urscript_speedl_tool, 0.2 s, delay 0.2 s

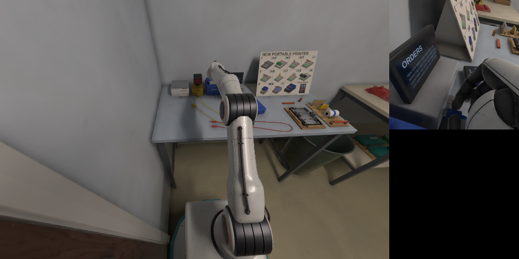R 253 536 871, 0 90 44, 100 -1 1, 1, tips 21 51 154, 26 83 156, 9 64 89, -14 61 79, -31 59 72. Base. Camera 562, 0 73 68, 100 0 0

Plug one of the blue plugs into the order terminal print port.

speedl(in_tool([0.002, 0.000, -0.001, 0.00, 0.00, 0.00]), a=5)
rq_move(255)
set_thumb([0.003, 0.021, -0.011])
set_index([0.006, -0.025, -0.016])
set_middle([0.000, 0.000, 0.000])
set_ring([0.000, 0.000, 0.000])
set_little([0.000, 0.000, 0.000])
set_base([0.000, 0.000, 0.00])
